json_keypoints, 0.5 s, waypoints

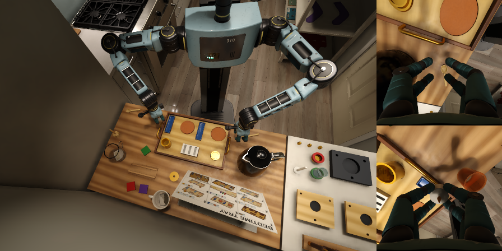R 311 -358 115, -1 0 -100, -89 -45 1, 14, tips 18 -15 130, 19 15 130, -19 15 130, -19 -15 130. L 429 100 104, 1 -1 -100, -100 -4 -1, 22, tips 19 19 131, 19 -20 131, -19 -19 131, -19 19 131. Base. Camera 760 -102 1035, -39 -8 -92, 0 100 -9
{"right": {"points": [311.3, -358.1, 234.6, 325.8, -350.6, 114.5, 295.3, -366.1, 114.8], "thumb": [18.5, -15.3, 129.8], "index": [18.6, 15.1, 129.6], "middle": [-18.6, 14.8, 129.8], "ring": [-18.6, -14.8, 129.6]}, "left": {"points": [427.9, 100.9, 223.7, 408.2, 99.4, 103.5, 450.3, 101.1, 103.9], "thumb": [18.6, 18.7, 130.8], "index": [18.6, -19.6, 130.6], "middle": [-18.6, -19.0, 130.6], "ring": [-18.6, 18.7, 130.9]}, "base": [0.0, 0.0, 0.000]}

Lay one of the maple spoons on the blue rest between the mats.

{"right": {"points": [399.9, -221.1, 235.0, 407.5, -214.6, 114.9, 392.0, -228.0, 115.0], "thumb": [18.3, -7.7, 127.0], "index": [18.6, 3.5, 124.8], "middle": [-18.6, 2.3, 124.2], "ring": [-18.6, -2.3, 123.9]}, "left": {"points": [403.5, 199.1, 168.6, 382.9, 195.4, 48.7, 423.1, 202.1, 48.5], "thumb": [18.6, 18.7, 131.2], "index": [18.6, -17.6, 130.6], "middle": [-18.6, -18.9, 130.9], "ring": [-18.6, 18.4, 131.2]}}
